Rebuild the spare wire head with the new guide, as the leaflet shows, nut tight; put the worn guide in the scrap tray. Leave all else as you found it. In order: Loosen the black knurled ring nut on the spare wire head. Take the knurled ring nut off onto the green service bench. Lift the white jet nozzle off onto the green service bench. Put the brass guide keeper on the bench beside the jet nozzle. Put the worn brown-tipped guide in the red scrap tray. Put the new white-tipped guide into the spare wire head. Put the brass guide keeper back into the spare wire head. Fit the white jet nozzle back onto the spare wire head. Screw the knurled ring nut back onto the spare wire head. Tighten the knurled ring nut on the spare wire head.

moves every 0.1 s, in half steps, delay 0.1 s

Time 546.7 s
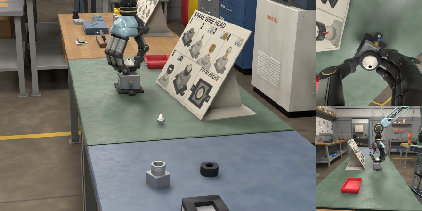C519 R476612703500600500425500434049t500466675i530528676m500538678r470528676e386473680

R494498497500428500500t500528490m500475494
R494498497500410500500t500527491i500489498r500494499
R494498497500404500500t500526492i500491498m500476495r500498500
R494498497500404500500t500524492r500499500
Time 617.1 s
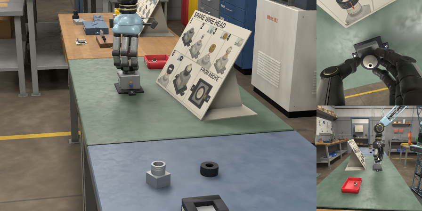C519 R476610702500600500466500406049t500466675i530523676m500538678r470521675e392467670

R501500499501592499500
R501500499501576499500
R501498499500556500500
R501500499500530500500
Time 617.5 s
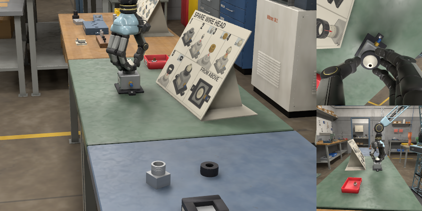C519 R476610702500600500420500441049t500466675i530523676m500538678r470521675e387470676

Rt500526492i500490497m500472492
hold
hold
R500500500501496499500t500514497i500495499m500485497r500498500
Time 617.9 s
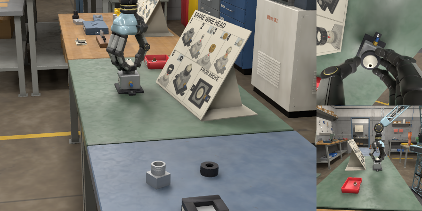C519 R476610702500600500417500444049t500466675i530523676m500538678r470521675e387471677

R500500500501492499500t500500499i500499500m500499500r500500501
R500500500500492500500t500499500i500501500m500501500r500501500
R500500500500492500500
R500500500500484500500t500500499i500501500m500501500r500502500
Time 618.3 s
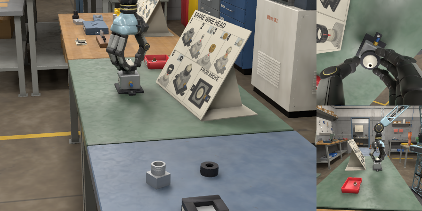C519 R476610702500600500421500439053t500464676i530525677m500540679r470521676e387470676

R500500500500470500500t500499500r500502500
R499500501500442500500t500496500i500505500m500504500r500507500
R497500500500416500500t500491500i500516500m500508499r500518501
R499500499501404499500t500488500i500521500m500509499r500523501
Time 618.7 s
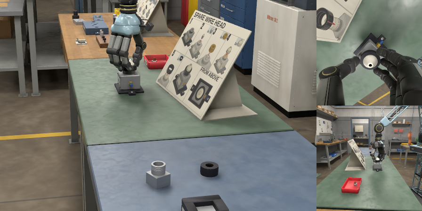C519 R476610702500600500453500412059t500461675i530530677m500543678r470528676e391468671

R497500500501402499500t500492500i500515501m500505500r500516502
R497500500499402499500t500497500i500506501m500501500r500507501
R497500500499402499500m500498500r500501501
R499500499500402500500m500497500
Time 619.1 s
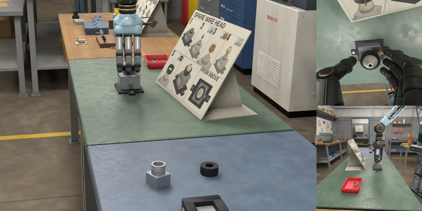C519 R475610702501600500526500403071t500454675i530544678m500548678r470544678e396465664

R499498496500402500500m500497500
R497500497500404500500m500497500
R499500499500404500500
R500500497500404500500
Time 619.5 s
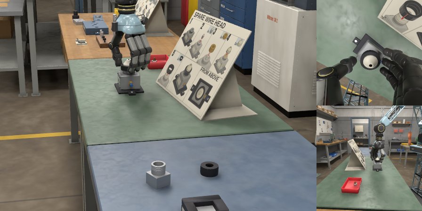C519 R475610702501600500585500447068t500454675i530544678m500545678r470543678e401463656

R502500496500402500500
R500500497500402500500
R500500497500404500500
R502500496500404500500
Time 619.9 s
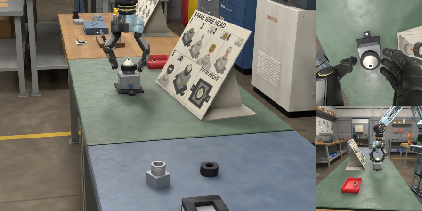C519 R475610701501600500598499519067t500454675i530544678m500544678r470543678e407462648

R503500497499404501500
R501500499497402500500
R503500500500402500500
R501500499500404500500
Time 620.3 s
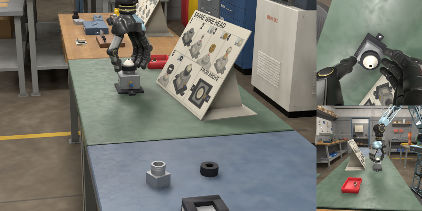C519 R475610701500600500559500581067t500454675i530544678m500544678r470543678e413463641

R504502499500404500500
R503502500500402500500e536508462
R503500500500402500500
R503500500500404500500
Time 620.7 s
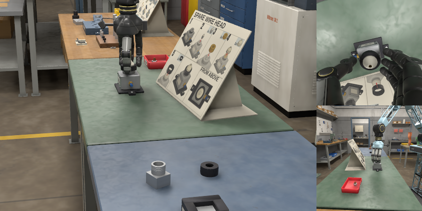C519 R476610701500600500487500599067t500454675i530544678m500544678r470543678e420465633

R501500501500404500500
R501500501500404500500
R501502501500404500500
R501502501499404499500
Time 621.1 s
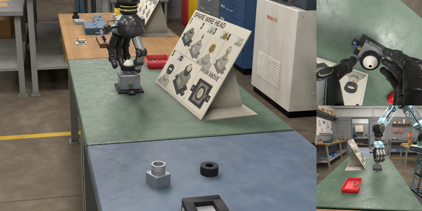C519 R476610701500600500418500557067t500454675i530544678m500544678r470543678e427468626

R500500503499406499500
R499500501500406500500
R500502503500406500500
R499502501500408500500
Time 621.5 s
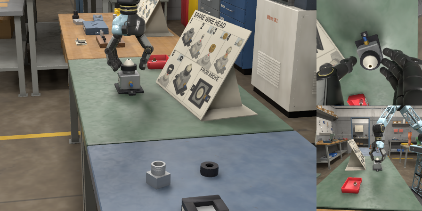C519 R476611702500600500400500497067t500454675i530544678m500544678r470543678e433472619

R497500503500408500500
R499500501500408500500
R500502500500420500500
R499502501500438500500e524524476
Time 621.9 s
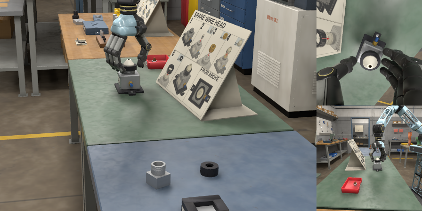C519 R476611702500600500424500435067t500454675i530544678m500544678r470543678e439477613

R497500500500462500500
R500500500500486500500
hold
hold
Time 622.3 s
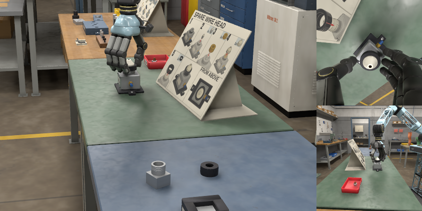C519 R476611702500600500436500423067t500454675i530544678m500544678r470543678e441479611

R499500499500504500500r500499500
R499500499500508500500t500504500i500496500m500496500r500496500
R500500500500508500500t500507500i500493500m500492500r500492500
R500500500500506500500t500510500i500490500m500489500r500490500
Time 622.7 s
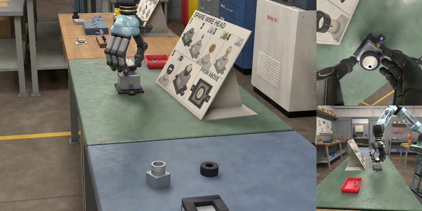C519 R476611702500600500433500426062t500456675i530541678m500541678r470540678e441479611

R500500500500504500500t500503500i500499500m500498500r500499500
R499500501500506500500t500506499i500498499m500497499r500498499
R500500503500516500500t500515496i500494498m500492498r500494498
R500500500500528500500t500526492i500487497m500485497r500486497
